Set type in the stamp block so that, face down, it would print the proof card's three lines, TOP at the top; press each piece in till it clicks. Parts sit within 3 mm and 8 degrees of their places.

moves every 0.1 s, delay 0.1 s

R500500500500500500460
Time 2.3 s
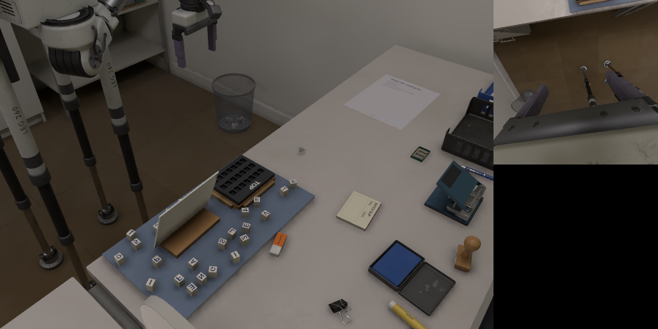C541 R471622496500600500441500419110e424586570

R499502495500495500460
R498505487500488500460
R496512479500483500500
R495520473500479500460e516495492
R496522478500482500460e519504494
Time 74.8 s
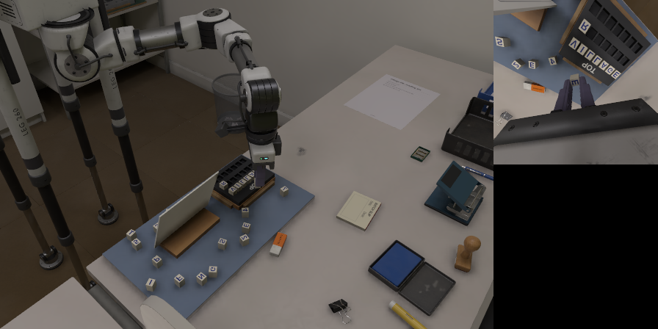C541 R508661430501600500472500596015e481606514

R469498523500463501500e489490529
R462513514500461501500e492499521
R466519507501467501500e495501514
R478518502500479501500
R490513500500489500500
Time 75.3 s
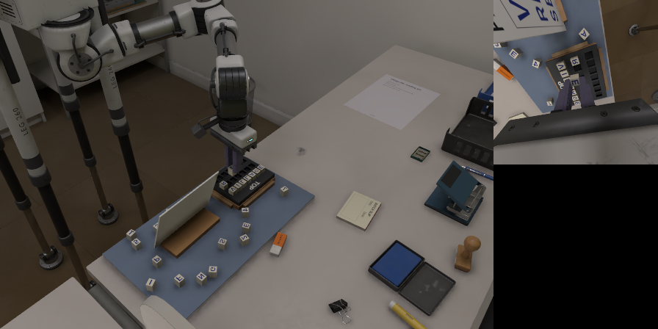C541 R493667435500600500427500569015e477604524

hold
hold
R500500500
hold
R500503500
R500507500
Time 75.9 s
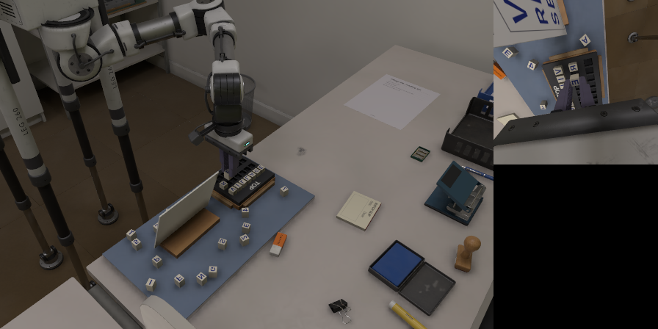C541 R493669435500600500425500566015e477605524

R500510500
R500510500
R500508500
R500506500
R500506500
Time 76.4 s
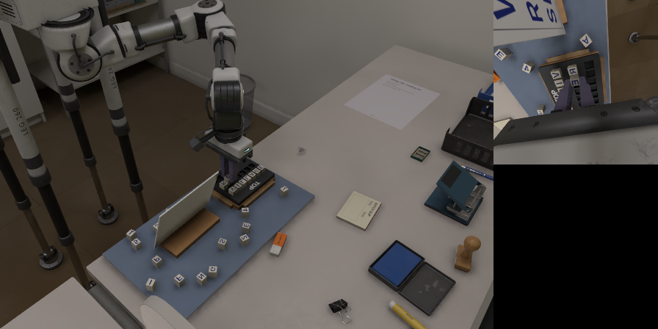C541 R493674435500600500425500566015e478608524

R500506500
R500504500
R500502500
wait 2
R500504500
R500507500
R500508500
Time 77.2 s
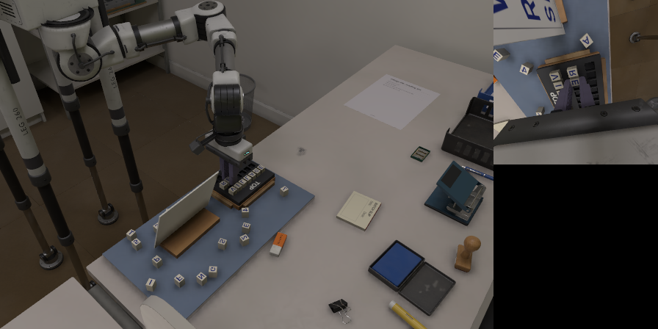C541 R493675435500600500425501566015e478609524

R500509500
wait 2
R500505500
R499502500e500497499
R499501500
hold
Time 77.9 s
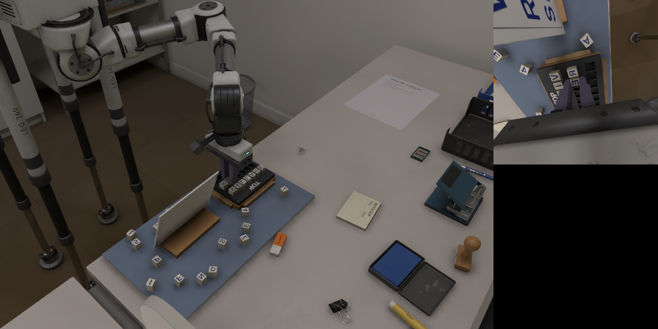C541 R493675435501600500425501566015e478608524

hold
R500501500500500501510
R500501500500500501506
hold
hold
hold
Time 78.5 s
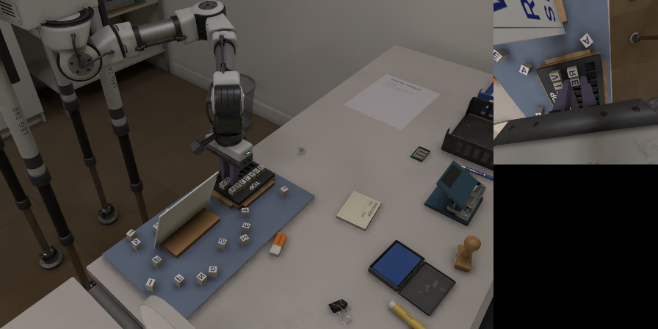C541 R493676435500600500425500566021e478608524

hold
R500495500500498500500
R499487500500496500500
R497482499500487500500
R494483498500473500500e498486499
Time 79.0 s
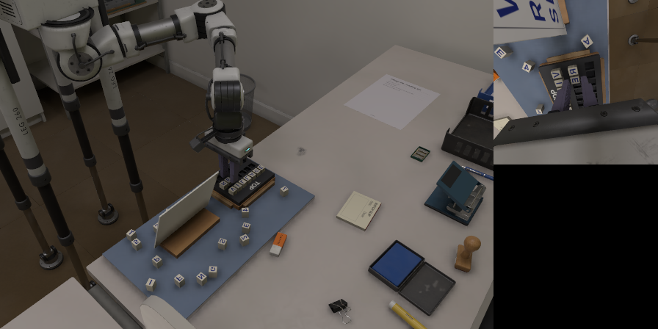C541 R492671435500600500419500558021e477606524

R490487496500462500500e499486496
R487492495501457500500e500488495
R485498495500455501500e500489494
R485501494500454501500e500490495
R484503494500454500500e500491494
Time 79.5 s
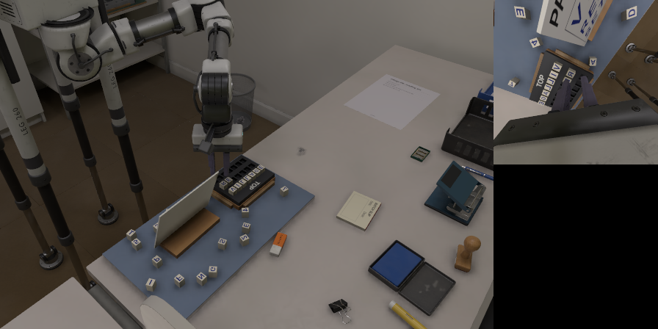C541 R485667432500600500402500483021e477599522

R484504494500454500500e500491494
R485505495500454501500e500492494
R486506495500454501500e500491493
R487507495500457500500
R489507496500463500500
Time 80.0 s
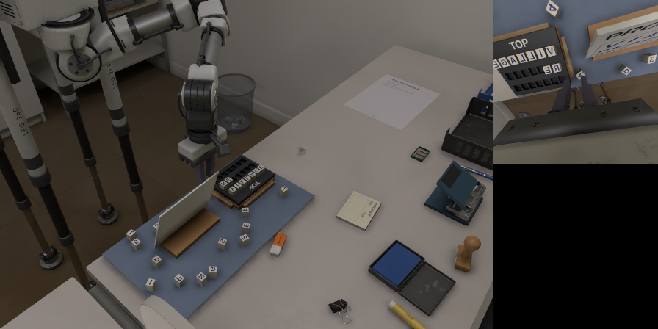C541 R476671429500600500454500411021e477595518

R493507498500472500500
R496505499500481500500
R499503499500490500500
hold
R500501500500499500500
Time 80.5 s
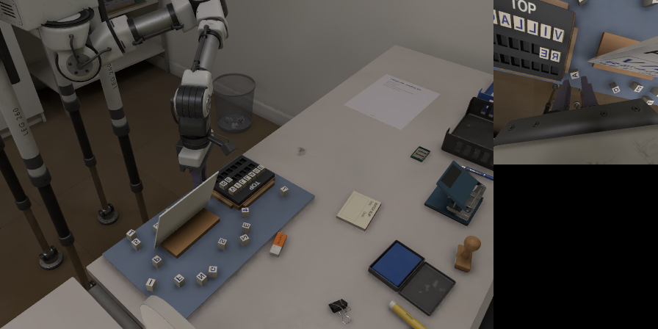C541 R475673429500600500477500403021e478595517

hold
hold
R500506501
R501513501e502505499
R500515500e502504498
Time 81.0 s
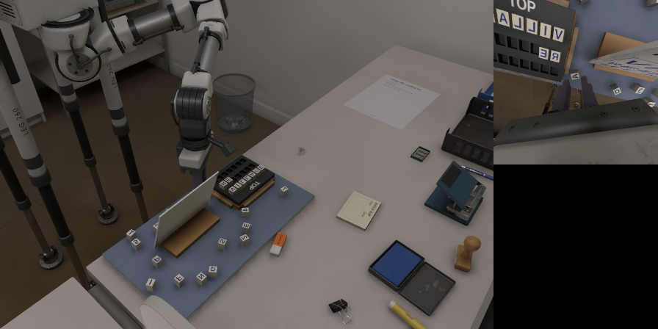C541 R475676429500600500478500403021e478596517

R500512500
R500508500
R500505500
hold
hold
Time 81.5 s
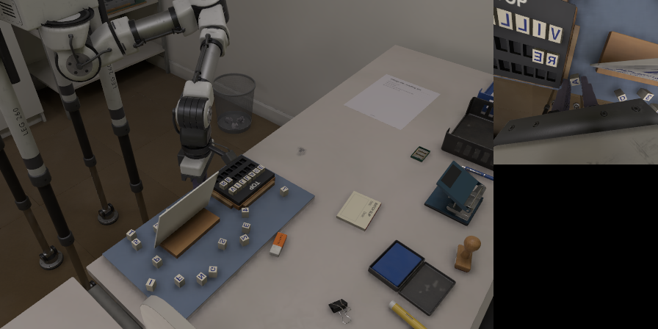C541 R475680429500600500478500403021e479598516

hold
R500500500500500501479
hold
R501500500500500500500
hold
R500500500
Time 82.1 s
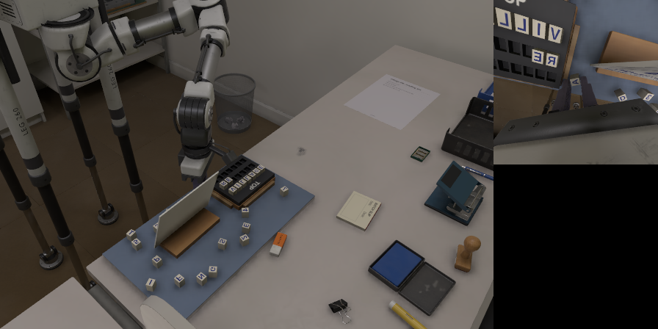C541 R475680429500600500478500403015e479598516

hold
R500494500
R500484500
R502479501500507500500
R505479503500520500500e496492506
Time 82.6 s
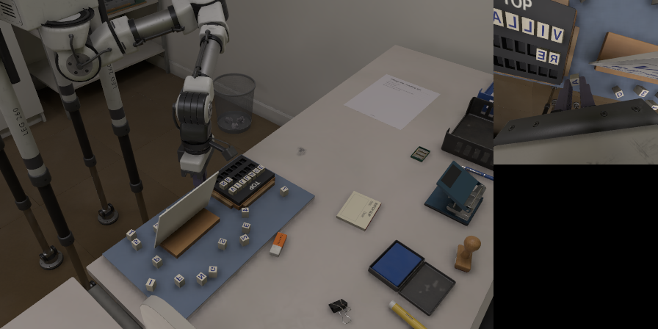C541 R476673429500600500469500405015e478596517

R509482504500533500500e497497507
R514487506500542500500e498503509
R517491508500547500500e498507510
R519493509500548499500e498509511
R519495509500548499500e499510510
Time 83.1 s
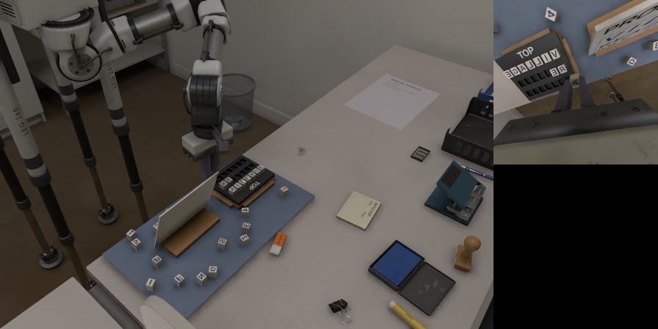C541 R483667433500600500414500450015e476597522

R519497509500548500500e499510509
R519498509500549500500e499510508
R519500509500549499500e499510507
R517501508500545499500e499508507
R513504506500540500500e500509504
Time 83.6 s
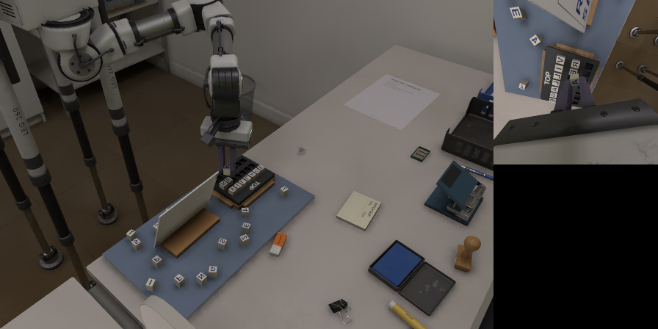C541 R494666438500600500410500543015e476603527

R509505504500531500500e500507503
R505505502500520500500
R502504501500511499500
hold
R500500500500501500500
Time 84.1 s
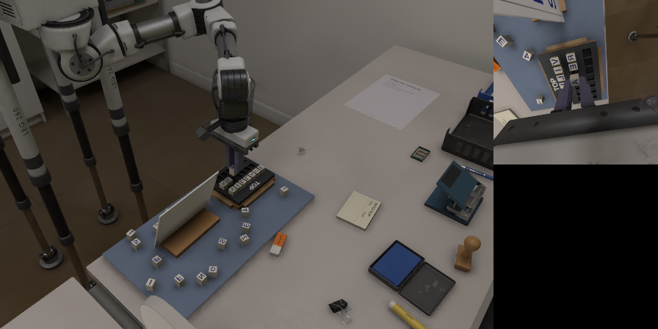C541 R496668439500600500425500566015e476605527

hold
hold
R500505500
R500510500
R500511500
R500509500
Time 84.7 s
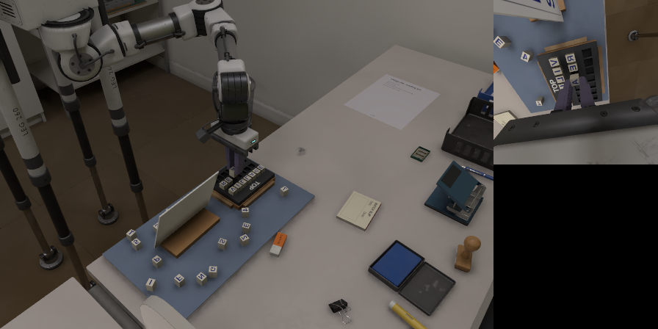C541 R496672439500600500425500566015e476607527

R499507499
R499506499
R500506500
R500506500
hold
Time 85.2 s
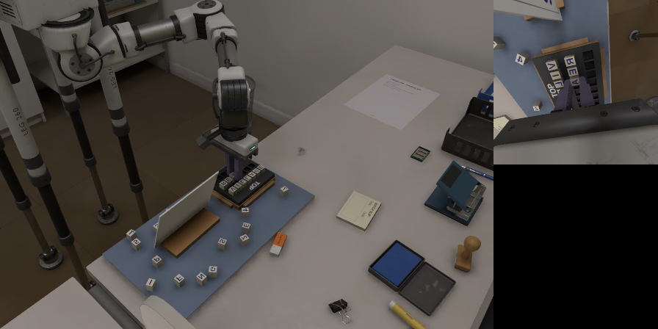C541 R496675439500600500425500566015e477609527

R500501500
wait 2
R500504500
R500506500
R500507500
R500508500
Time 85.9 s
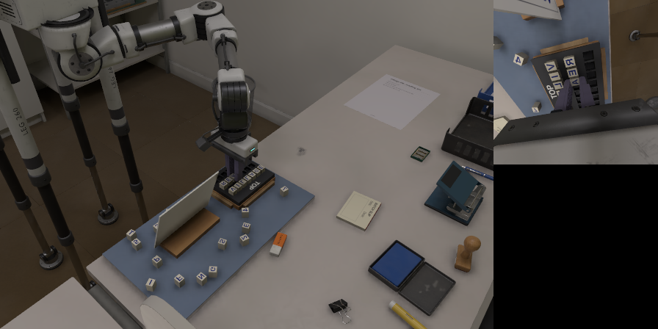C541 R496676439500600500425500566015e477610527

hold
hold
R500505500
R500502500
R500501500
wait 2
R500501500500500500510
R500501500500500500506
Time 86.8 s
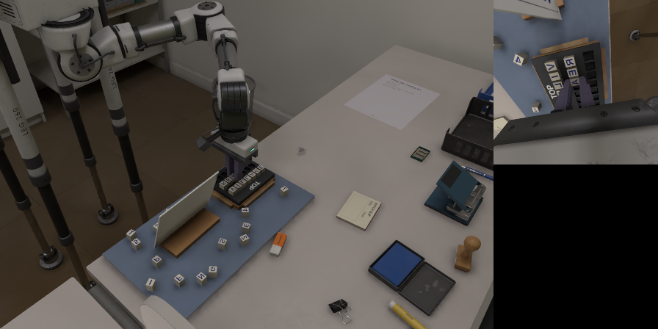C541 R496675439500600500425500566015e477610527

hold
hold
R499495500
R499486499500498500500e499490500
R490481497500493500500e499486498
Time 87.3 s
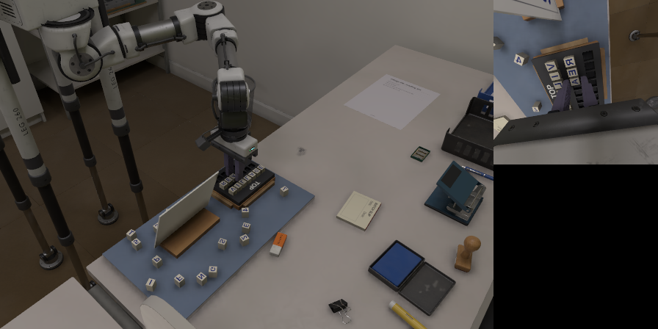C541 R495672438500600500423500563021e477608527

R474481492500485500500e499485498
R458487485500479501500e502488491
R449495479500475501500e505489483
R446501472500473500500e509491472
R448505466500473500500e512494461
